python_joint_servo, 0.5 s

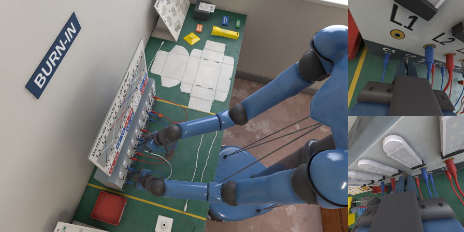R joints -31 29 64 -8 -44 45, 680 128 927, 70 31 -65, 0 -90 -44, 11. L joints 10 17 68 29 -47 -17, 680 242 843, 69 -24 -68, -2 -95 31, 11. Torso joints 726. Base. Camera 438 433 2066, 10 -42 -90, -96 -27 2
right.servo_j([-0.547, 0.503, 1.121, -0.135, -0.769, 0.789])
right.gripper.move(0.011)
left.servo_j([0.175, 0.302, 1.193, 0.507, -0.817, -0.293])
left.gripper.move(0.011)
torso.move(0.726)
base.move(0.000, 0.000, 0.000)

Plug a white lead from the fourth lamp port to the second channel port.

right.servo_j([-0.539, 0.532, 1.063, -0.138, -0.727, 0.789])
right.gripper.move(0.000)
left.servo_j([0.170, 0.336, 1.132, 0.525, -0.776, -0.311])
left.gripper.move(0.000)
